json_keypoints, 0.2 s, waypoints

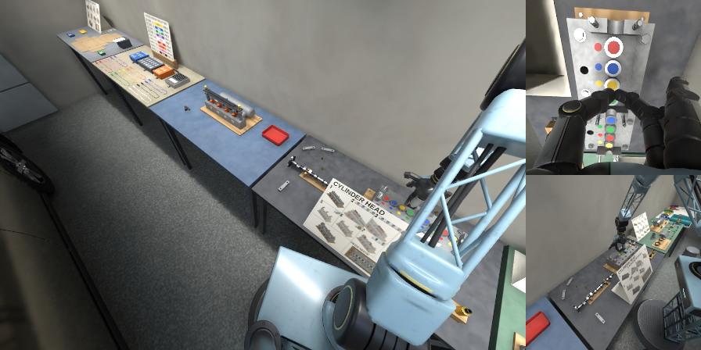R 609 -260 162, 1 0 -100, 93 -36 0, 0, tips 0 -8 175, 30 102 174, 0 10 178, -30 100 174. Base. Camera 8 229 937, 54 20 -82, 35 -94 0
{"arm": {"points": [608.0, -259.7, 282.1, 599.3, -256.1, 162.1, 618.0, -263.3, 162.2], "thumb": [0.0, -7.8, 175.0], "index": [30.3, 101.9, 174.0], "middle": [0.0, 9.7, 177.9], "ring": [-30.3, 99.8, 174.5]}, "base": [0.0, 0.0, 0.000]}

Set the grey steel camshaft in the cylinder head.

{"arm": {"points": [608.5, -260.9, 285.6, 599.5, -257.3, 165.5, 618.2, -264.6, 165.6], "thumb": [0.0, 3.2, 170.6], "index": [30.3, 107.8, 169.7], "middle": [0.0, -7.7, 170.1], "ring": [-30.3, 97.8, 175.4]}, "base": [0.2, 0.0, 0.000]}
